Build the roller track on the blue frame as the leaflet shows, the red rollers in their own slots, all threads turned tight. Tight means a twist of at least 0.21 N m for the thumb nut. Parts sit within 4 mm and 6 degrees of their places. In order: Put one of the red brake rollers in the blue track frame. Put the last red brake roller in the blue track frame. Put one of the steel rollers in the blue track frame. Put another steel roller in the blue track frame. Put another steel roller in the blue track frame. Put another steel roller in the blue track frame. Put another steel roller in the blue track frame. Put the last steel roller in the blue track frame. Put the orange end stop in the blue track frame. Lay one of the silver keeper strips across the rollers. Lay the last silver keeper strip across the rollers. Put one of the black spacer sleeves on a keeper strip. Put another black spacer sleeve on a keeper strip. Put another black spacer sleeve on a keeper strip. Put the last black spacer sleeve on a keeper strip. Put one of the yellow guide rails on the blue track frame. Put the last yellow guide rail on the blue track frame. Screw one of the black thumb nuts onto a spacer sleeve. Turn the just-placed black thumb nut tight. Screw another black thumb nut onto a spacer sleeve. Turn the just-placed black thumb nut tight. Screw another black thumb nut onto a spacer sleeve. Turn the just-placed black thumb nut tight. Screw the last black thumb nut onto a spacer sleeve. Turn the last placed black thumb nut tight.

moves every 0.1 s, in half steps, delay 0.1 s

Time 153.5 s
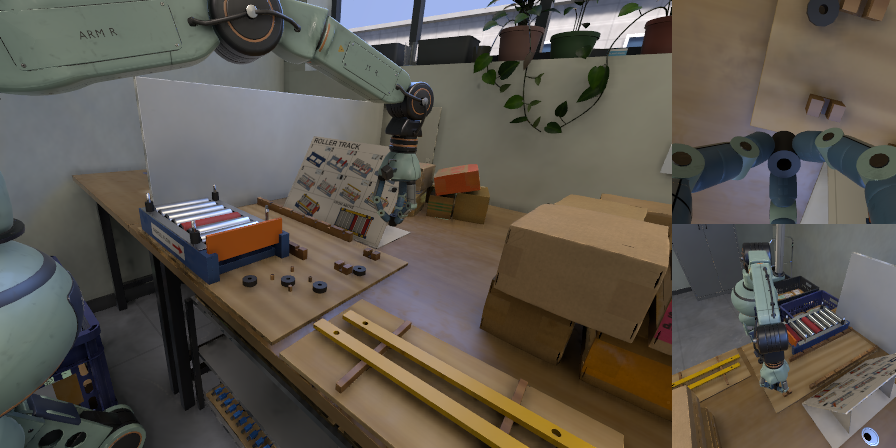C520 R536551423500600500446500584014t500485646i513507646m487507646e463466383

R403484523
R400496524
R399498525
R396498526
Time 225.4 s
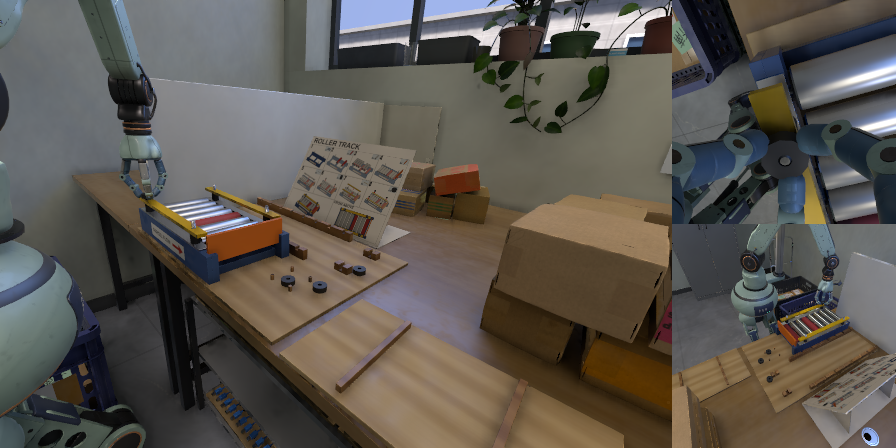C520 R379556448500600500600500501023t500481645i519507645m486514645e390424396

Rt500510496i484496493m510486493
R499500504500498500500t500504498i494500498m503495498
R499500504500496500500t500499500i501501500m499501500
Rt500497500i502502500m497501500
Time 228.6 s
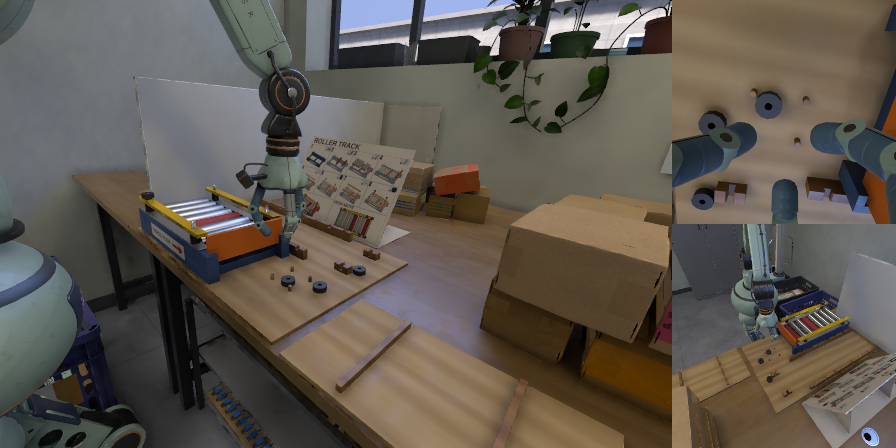C520 R480559391499600500447500585040t500472646i524514646m476514646e436425370

R508564496500458500500
R503544500498464499500
R499522502500478497500
hold
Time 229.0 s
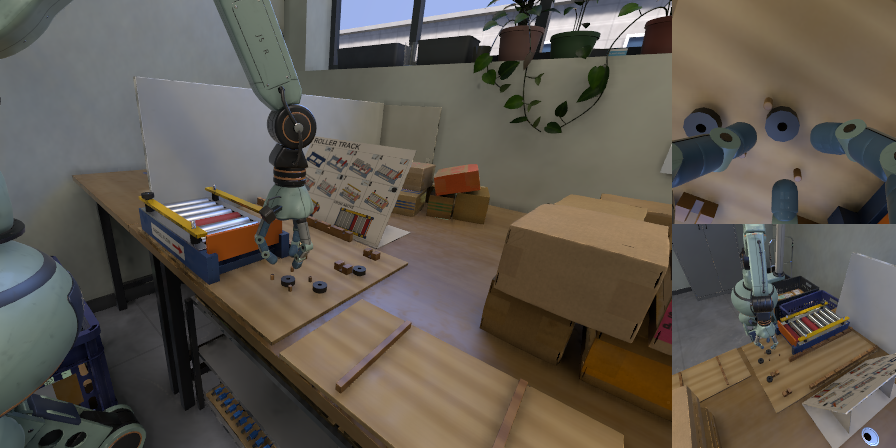C520 R481569391500600500427500568040t500472646i524514646m476514646e442431373

R500500500
hold
R502502501
R502514501
R502526501
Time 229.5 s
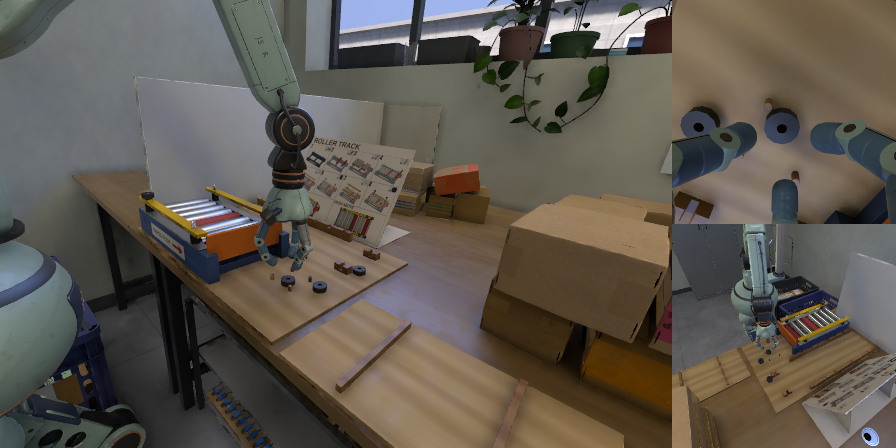C520 R481569391500600500426500568040t500472646i524514646m476514646e443432373

R504536501
R504540501
R502538501
R500528500t500506500i496498500m504497500
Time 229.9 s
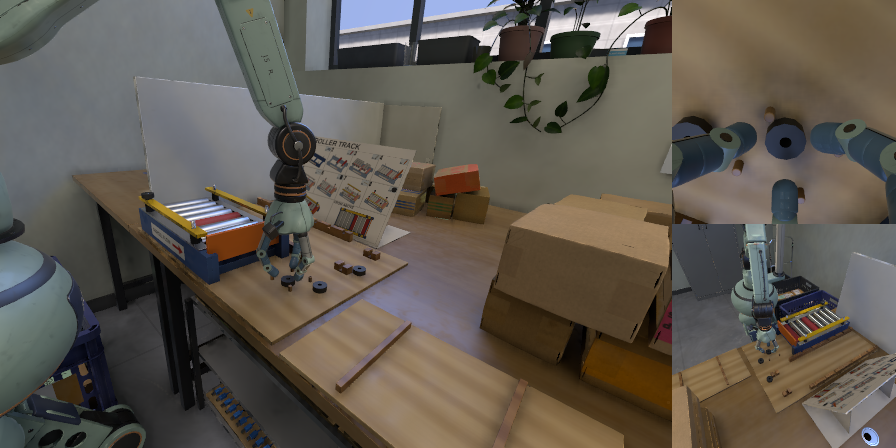C520 R482577391500600500426500568040t500472646i524514646m476514646e447437376

R500516500t500501500i499499500m501499500
R500504500500502500500t500505498i494496498m506496498
Rt500505500i496498500m503498500
Rt500504501
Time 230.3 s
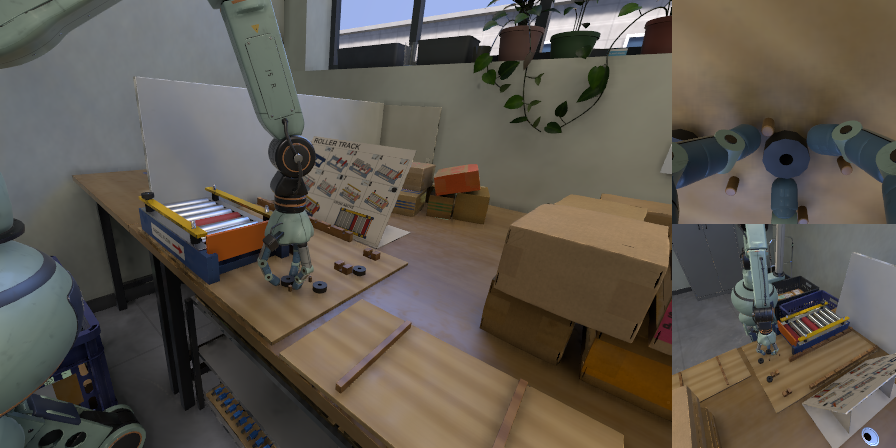C520 R482580391500600500427500568034t500475646i522512646m479513646e448439376

Rt500502501i498499501m501499501
Rt500503500i497498501m503498501
R500498500t500501499i500499500m499500500
R500484500t500505498i495497498m505497498
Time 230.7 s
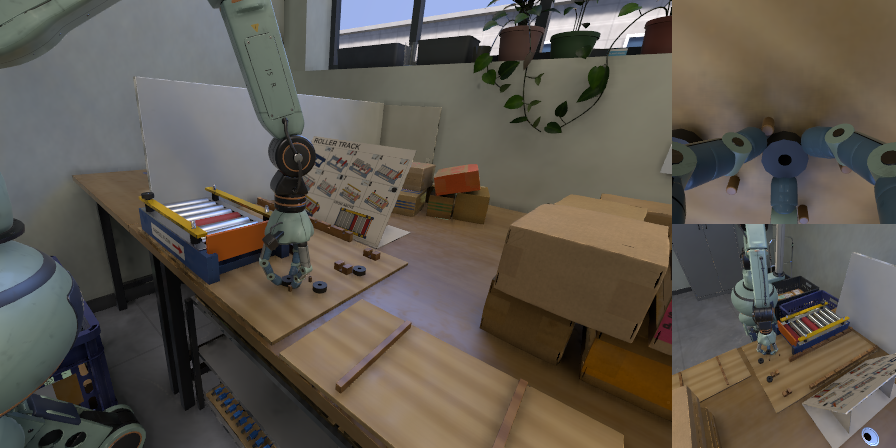C520 R482580391500600500427500568026t500479647i518511647m481511647e448438376

R500466500t500509496i489494494m510494494
R500438500m511494494
R497416500500498500500t500507498i492496496m508495496
R492402501500484500500t500507497i491496496m508495496
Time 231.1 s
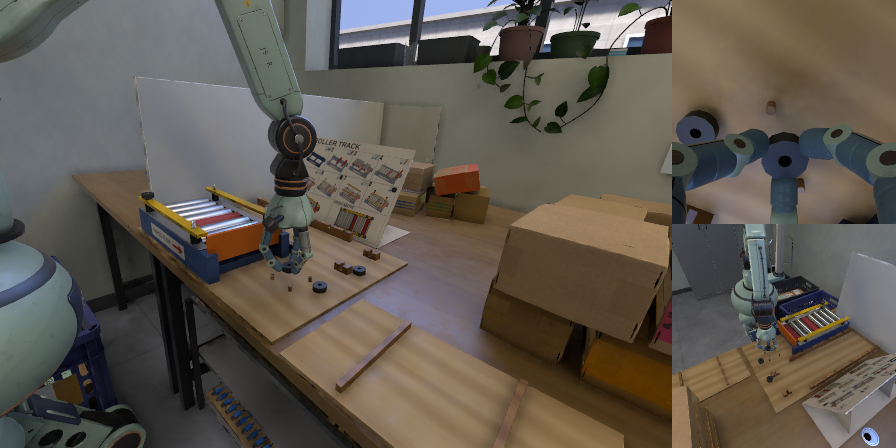C520 R482567391500600500427500568024t500481646i517510646m482510645e441430373

R479400504500468500500t500508497i490495495m510494496
R453416511500456503500t500509496i489494494m511494495
R425440518500450503500i488494494m512493494
R407468521499444502500t500509496
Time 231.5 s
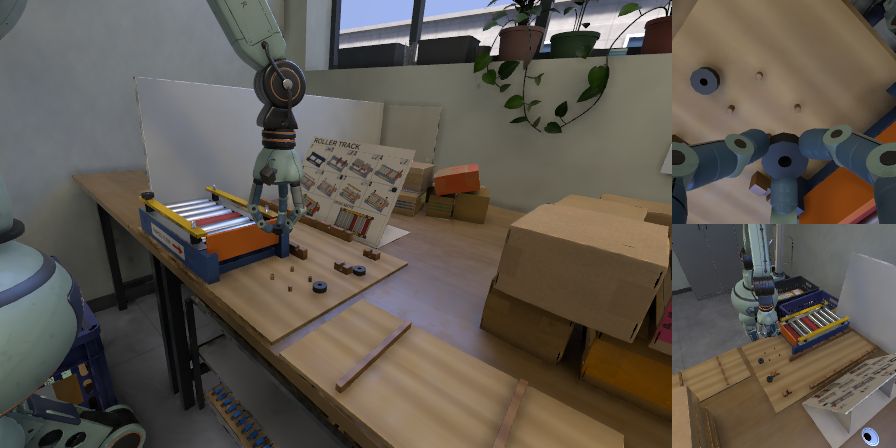C520 R472549393500600500410500543023t500481646i517510645m482510646e426418367

R400488524499438502500
R398498524500436503500
R395500524502434501500
R395500524502434501500
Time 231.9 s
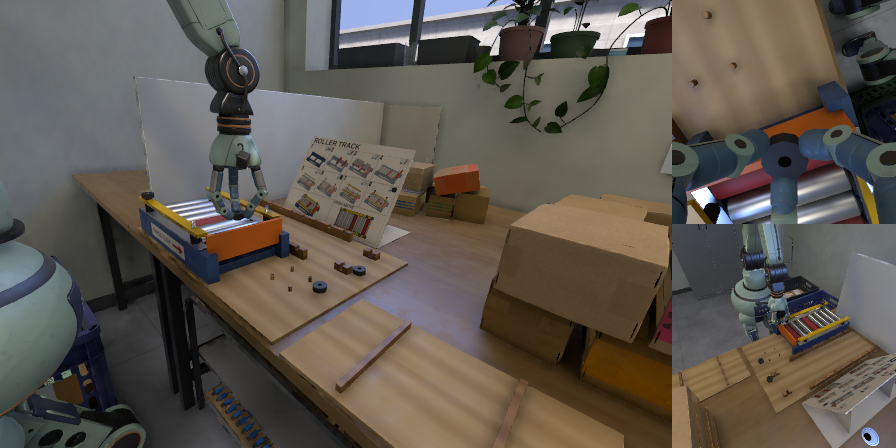C520 R449547399501600500400501497023t500481646i517510645m482510646e414413366

R396500523500436503500
R402500522500442503500
R413502521500446503500
R438506515500452503500
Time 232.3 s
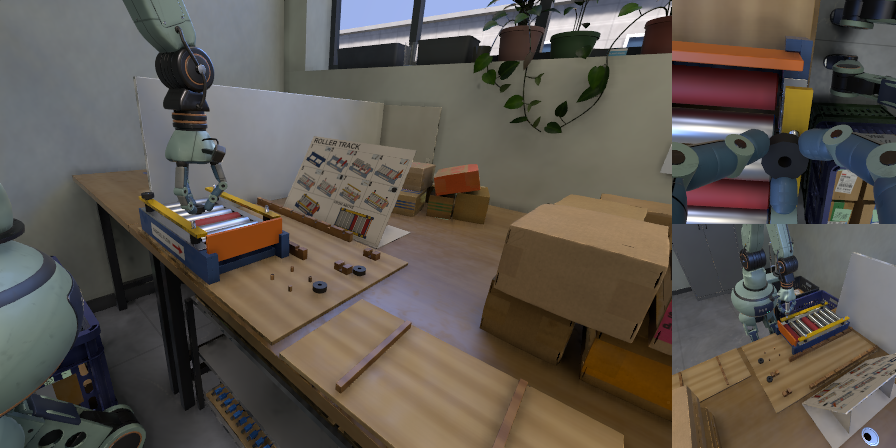C520 R428547404501600500412500453023t500481646i517510645m482510646e406410365

R465510509502462501500
R484508505502480501500t500507497i490496496m510494495
Rt500506497i492497496m509495496
Rt500506498i493497497
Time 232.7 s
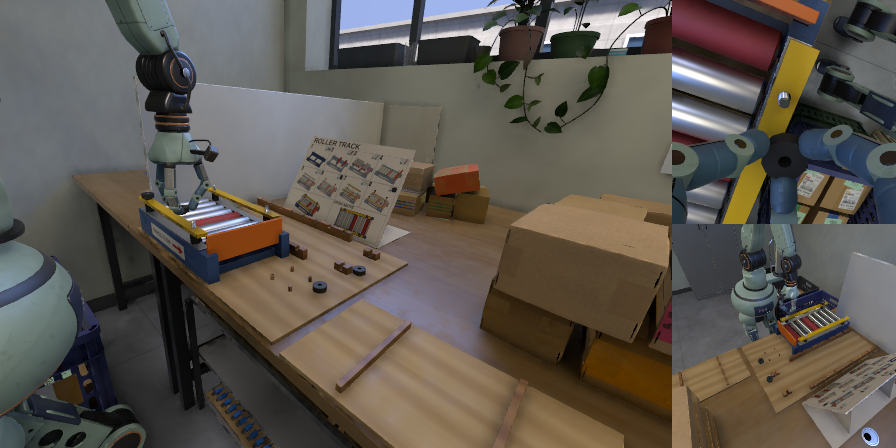C520 R423549405500600500421500438023t500481646i517510646m482510646e405410366

hold
R501502498500498500500i492496497
R507502498500492500500
R514502495500484500500
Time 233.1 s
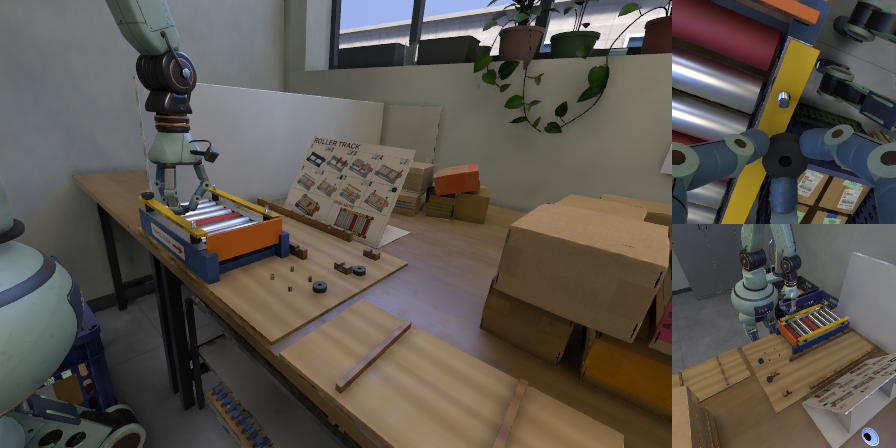C520 R424549405500600500423500436024t500481646i517510646m482511646e406410367

R521502493500476500500t500507497i491496496
R525504491500470500500
R522508492500474500500
R516510495498480499500i490496496m510495496
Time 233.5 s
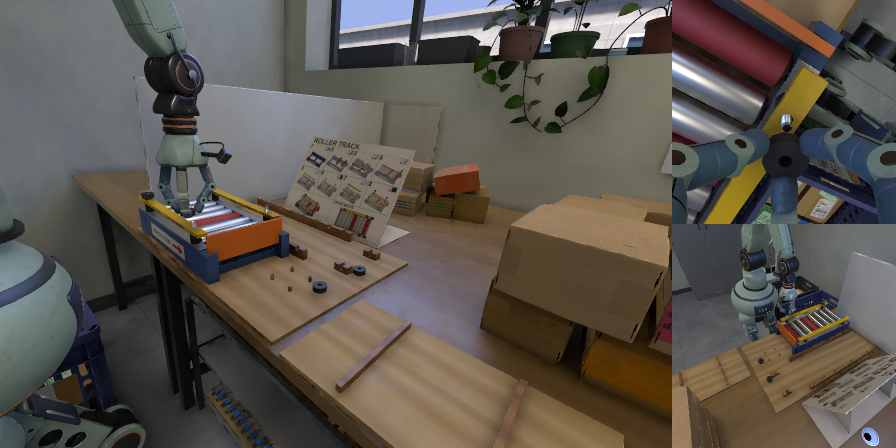C520 R428550403500600500437500423024t500481646i517510646m482511646e408411367

R510512497i490495495m510494495
R503514500t500508497i489495495
R498514499
R498514499t500508496m513493494
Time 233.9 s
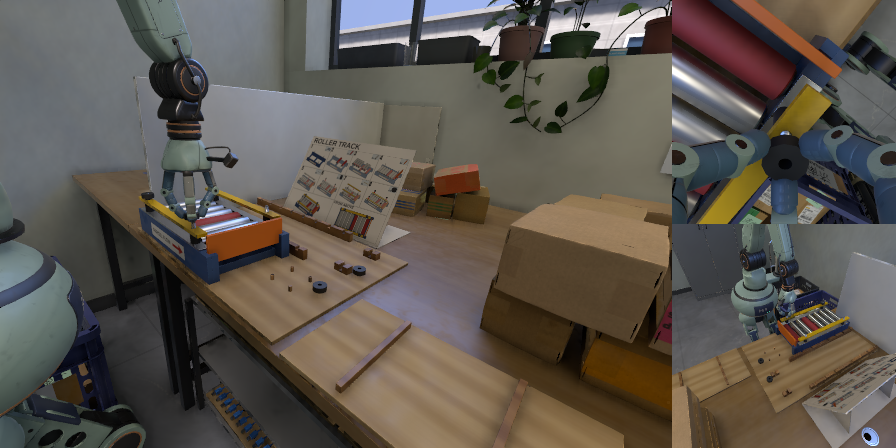C520 R430552402501600500440500420023t500482646i516510645m481511646e409412369

R500514500i490495496
hold
hold
R501508498
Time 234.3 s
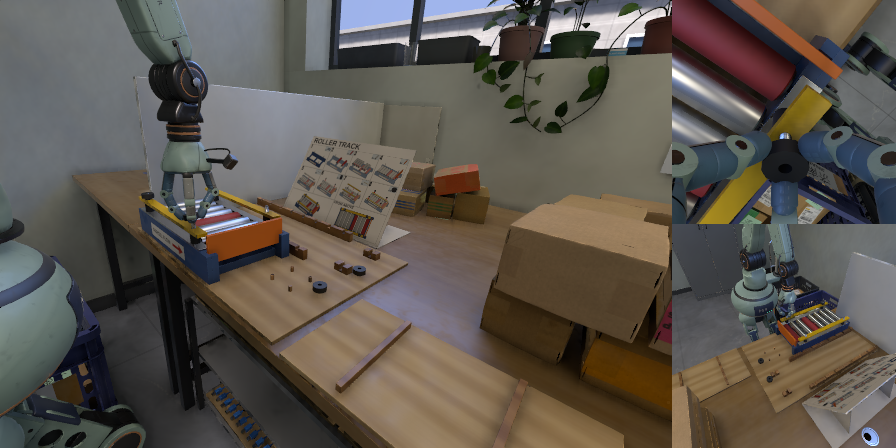C520 R430553402501600500440500420023t500482645i515510644m481511646e409412369

R502506497500500500500
R503506500
R503508502
R501508506
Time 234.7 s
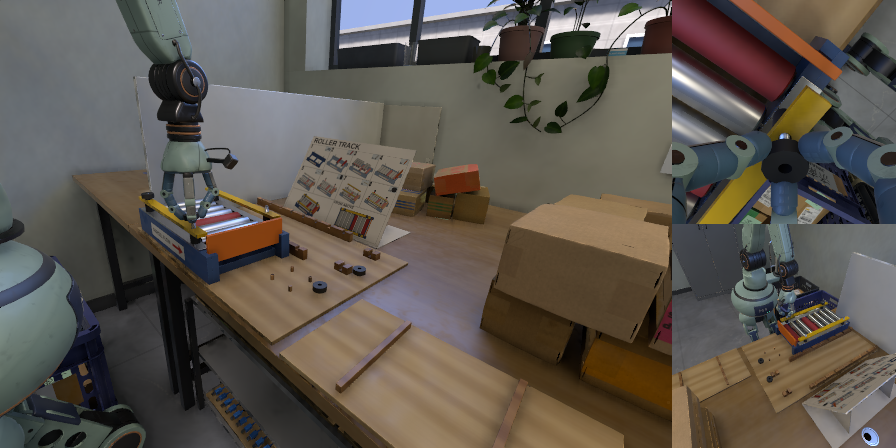C520 R430553403501600500440500420023t500483645i515510644m481511646e409412369

R496506505
R494502501t500507498i488496496m514492493
R494502498502500501500
R495502496
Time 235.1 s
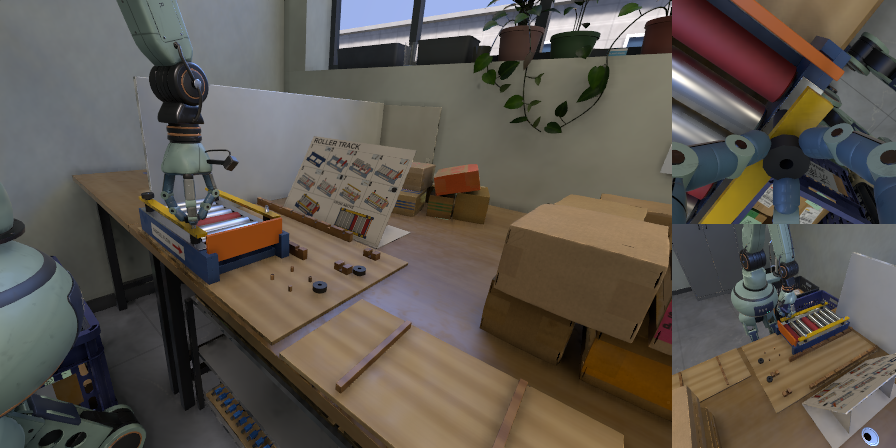C520 R430553403501600500441500420023t500481646i518509646m483512645e410413370

R498502496
R501502496t500509496i486498494m512492493
R501502498498500499500
R500502500
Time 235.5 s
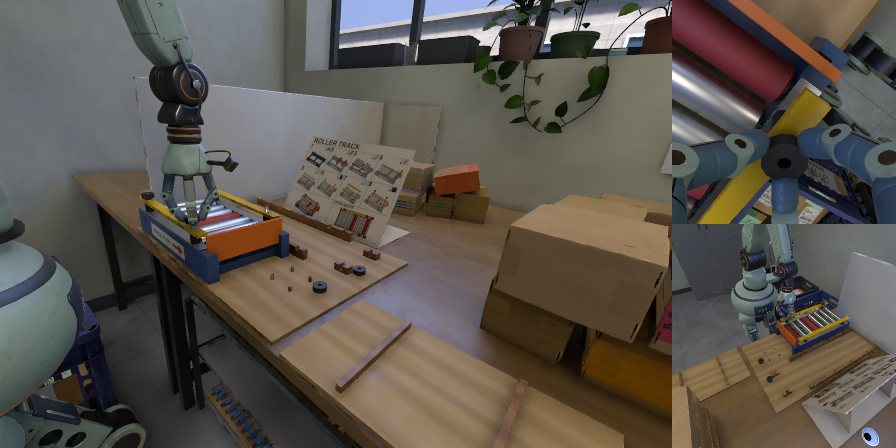C520 R430554402501600500441500420023t500481646i516509646m482511645e410413370

R498502503
hold
hold
R497504500
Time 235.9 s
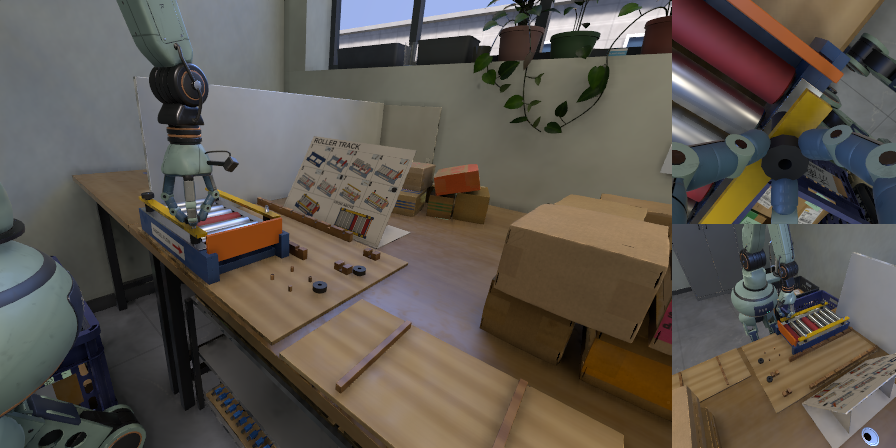C520 R430554402501600499441500420023t500481646i517510646m482511645e410413370

R499506502
R497506500
R498506499502508501500
R498504499502546501500
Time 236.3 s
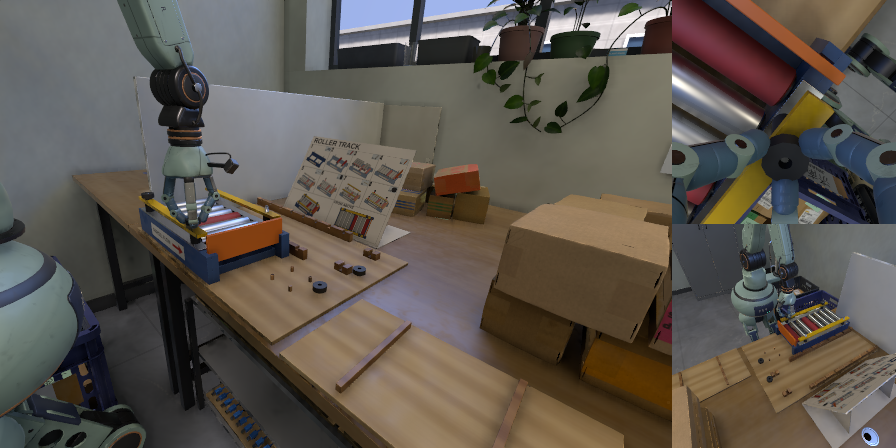C520 R430555402501600500439500421023t500481646i517509646m483511645e411413371

R498502499500588500500i487498495m511492495
R497502500500610500500
R497502500500614500500
R499502502500614500500m512491494
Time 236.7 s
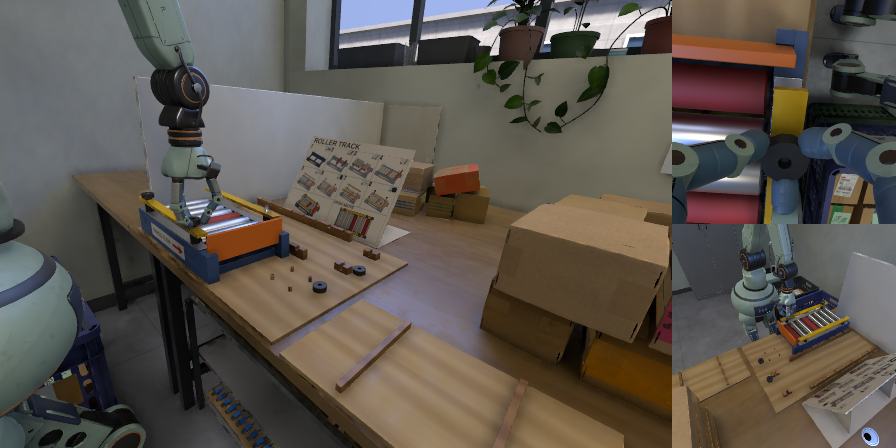C520 R430555402500600500402500482023t500481646i517509646m483510645e411413371

R499504502498614499500
R499502502498614499500i486499494
R499502502500614500500m511492495
R499504502501614498500
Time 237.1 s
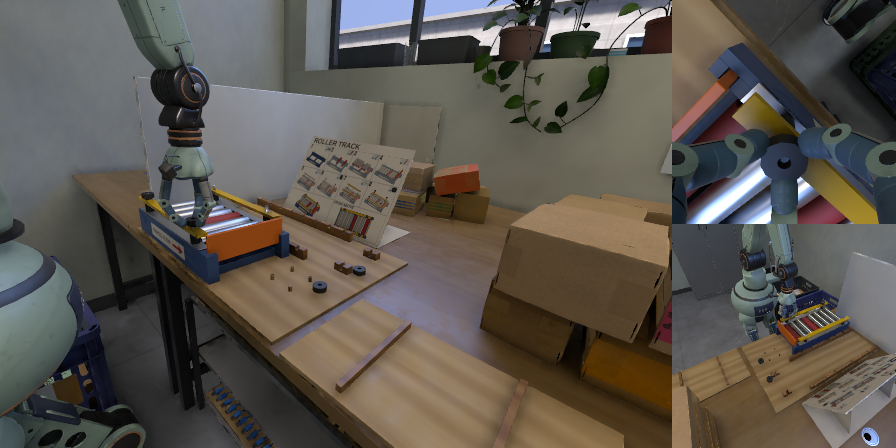C520 R430555402500600500415500553023t500481646i517509645m483510645e411413371

R500502503498614499500
R500502503498614499500
R500504503500612500500
R500502503501612498500
